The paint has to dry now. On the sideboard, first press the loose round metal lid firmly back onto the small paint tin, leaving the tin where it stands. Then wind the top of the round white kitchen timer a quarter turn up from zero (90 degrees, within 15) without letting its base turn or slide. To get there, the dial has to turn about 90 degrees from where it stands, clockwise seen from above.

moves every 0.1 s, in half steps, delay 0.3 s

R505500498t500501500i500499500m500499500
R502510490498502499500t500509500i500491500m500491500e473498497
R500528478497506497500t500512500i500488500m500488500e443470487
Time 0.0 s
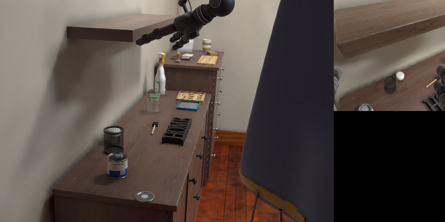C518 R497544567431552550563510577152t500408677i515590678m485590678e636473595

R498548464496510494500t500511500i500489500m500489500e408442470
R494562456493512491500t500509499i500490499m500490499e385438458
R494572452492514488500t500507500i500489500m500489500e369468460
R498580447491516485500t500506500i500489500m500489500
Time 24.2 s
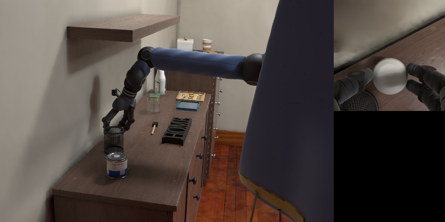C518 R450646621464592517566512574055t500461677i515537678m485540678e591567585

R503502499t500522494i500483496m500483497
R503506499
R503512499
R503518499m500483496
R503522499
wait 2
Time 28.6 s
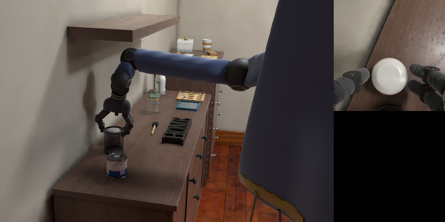C518 R450646620483592536598512515065t500455676i515543678m485543678e576570576

R503500497497466501500
R506498500500468500500
R504498500499468502500
R504498502499468502500
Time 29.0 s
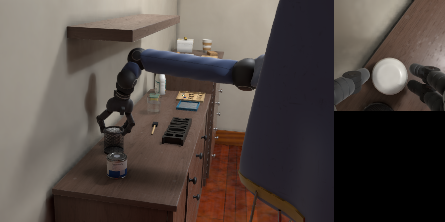C518 R450646620475592530591512539065t500455676i515543678m485543678e583570580

R506498502499470502500
R504496500499474502500
R504498500500480500500
R502498501500484500500
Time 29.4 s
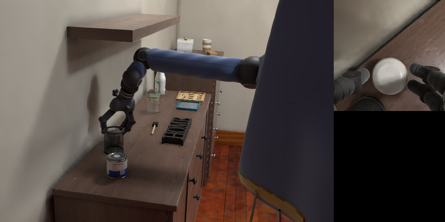C518 R450646621468592523579512560065t500455676i515543678m485543678e588569583

R503498499499488502500
hold
hold
R503500499
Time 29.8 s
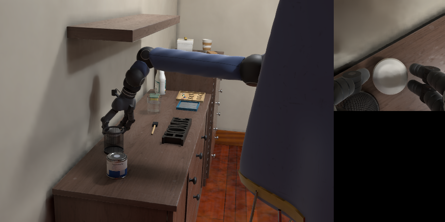C518 R450646621465592518567512573065t500455676i515543678m485543678e590567584

Rt500505500i500495500m500496500
hold
Rm500496500
Rt500504500i500495500m500496500
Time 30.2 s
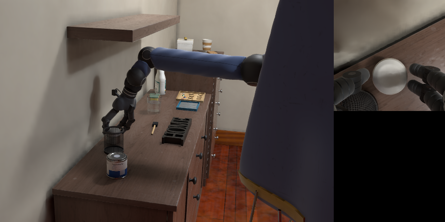C518 R450645621464592516566513574065t500455676i515543678m485543678e591567585

Rt500504500i500495500m500496500
Rt500504500m500496500
Ri500498500m500498500
Rt500511498i500492499m500492499
Rt500519495i500486497m500485497
Rt500521494i500484496m500484496
R503502499t500522494i500482496m500482496
R503508499
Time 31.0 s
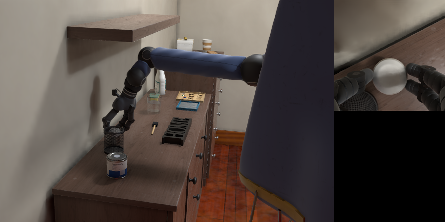C518 R450645621464592516566513574051t500463676i515536678m485537678e591567585

R503514499
R503520499
R503522499
R503522499499500497500
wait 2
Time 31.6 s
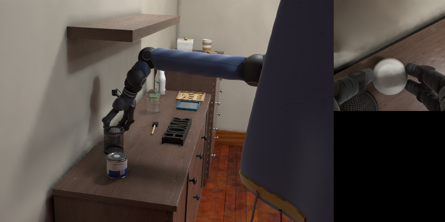C518 R450646621463592517566513574050t500463676i515535678m485537677e591568584

R503522497500506500500
R503522497500512500500
R503522497499518497500
R504522495499524497500
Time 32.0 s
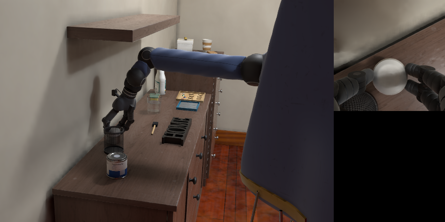C518 R450646621464592517566512574050t500463676i515535678m485537677e590567584

R504522495498528499500e457520473
R503522497498532499500
R502522494499534497500
R502522494501534498500
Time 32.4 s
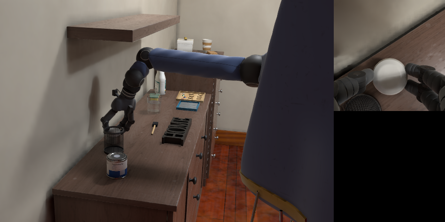C518 R450646621466592521575513565050t500463676i515535678m485537677e589568583

R502522494501532498500
R502522496498532499500
R502522496498534499500
R503522497499534497500
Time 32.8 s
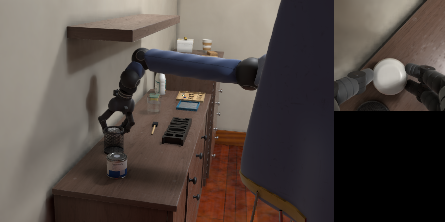C518 R450646621472592529589513545050t500463676i515535678m485536677e585571580

R502522496499530497500
R503522497498526499500
R503522497498522499500
R503522497499516497500
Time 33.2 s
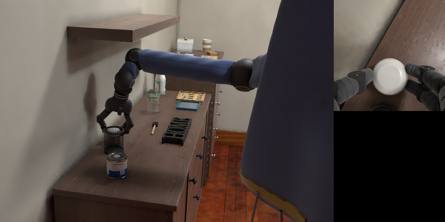C518 R449646621480592535597513521050t500463676i515535678m485537677e578571577

hold
hold
R508512497
R508504497t500517496i500487497m500487498
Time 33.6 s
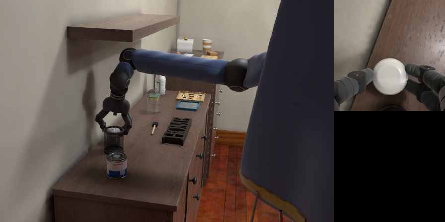C518 R449646621486592537599513506050t500463676i515535678m485537677e573570574

R508504497t500506499i500496499m500496499
R506504496t500499500i500501500m500501500
R506504496t500498500i500502500m500502500
Rt500497500i500503500m500503500
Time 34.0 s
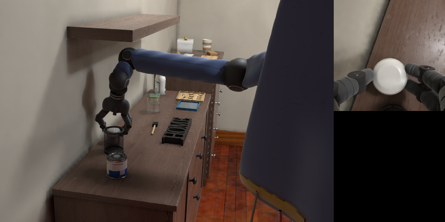C518 R449645620487592537599513505050t500463676i515535678m485537678e572570574

Rt500497500i500505500m500504500
Rt500496500i500506500m500504500
Rt500496500
hold
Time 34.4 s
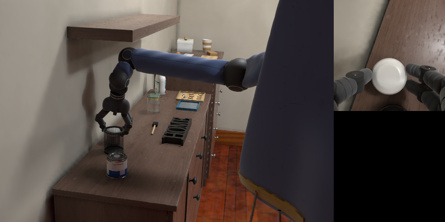C518 R450646620487592537599512505056t500459676i515537678m485538678e573570574

Rt500499500
R503498497499500502500t500496500i500505500m500505500
R503492497502498505500
R503486497503494508500
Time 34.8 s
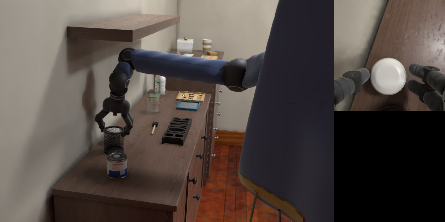C518 R450646620487592537599512505065t500455676i515542678m485542678e573570574

R505478498505490513500e526516506
R509472499506486518500e546522515
R519466497507480518500
R531460493508474516500
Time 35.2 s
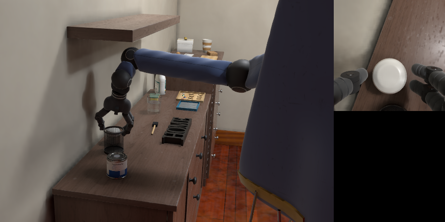C518 R450644620482591538598516508072t500452676i515547678m485546678e576571576

R550458490508470512500
R562460487508466508500
R571458482506466502500
R575456477505468498500
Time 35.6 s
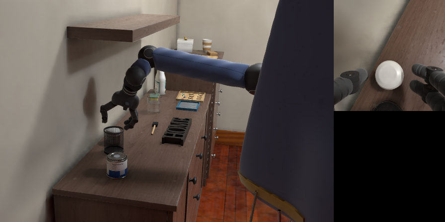C518 R454636620465585539593527525073t500451676i515547678m485546678e594575582

R569460475504474495500
R561464474502480494500
R547470476502486494500e516474513
R536478482502490494500e506462516
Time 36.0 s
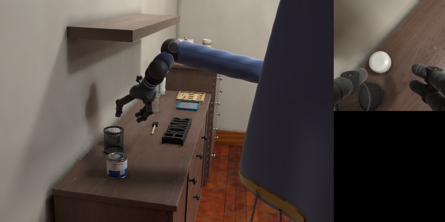C518 R469626615455583535584525548073t500451676i515547678m485547678e616574589

R521488491e492470510
hold
hold
R503500499
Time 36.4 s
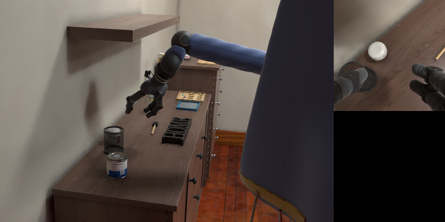C518 R478620611455583533580521557073t500451676i515547678m485547678e625568593

hold
hold
hold
hold
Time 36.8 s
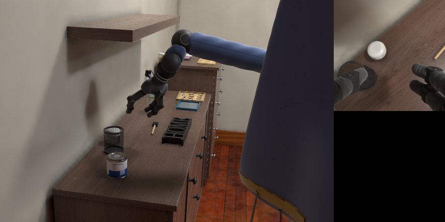C518 R478620611455584532580521557073t500451676i515547678m485547678e626566594

hold
hold
hold
hold
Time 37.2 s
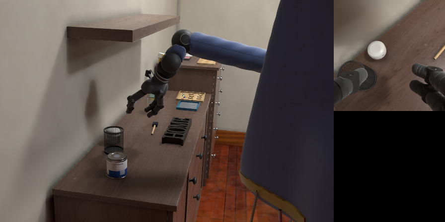C518 R478620611455584532580521557073t500451676i515547678m485547678e626566594

hold
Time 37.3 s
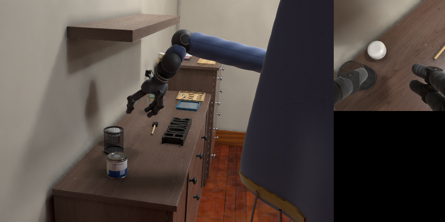C518 R478620611455584532580521557073t500451676i515547678m485547678e626566594

hold
hold
hold
hold
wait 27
done
